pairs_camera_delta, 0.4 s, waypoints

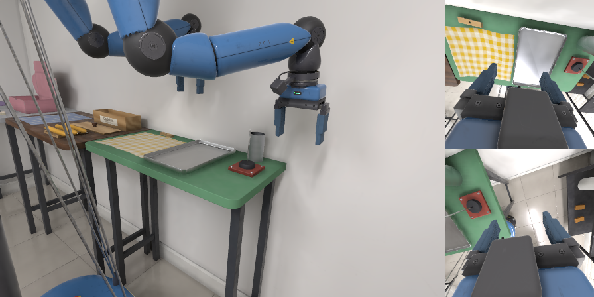R 192 -36 586, 6 91 41, 76 23 -61, 94. L -127 -227 896, -5 95 30, 80 22 -56, 94. Camera 289, 5 -95 -30

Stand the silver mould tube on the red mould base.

R: position x=-49 y=-30 z=+151 rotation rx=+4.1 ry=+3.1 rz=-2.6 | L: position x=+0 y=+0 z=+0 rotation rx=+0.0 ry=+0.1 rz=+0.0
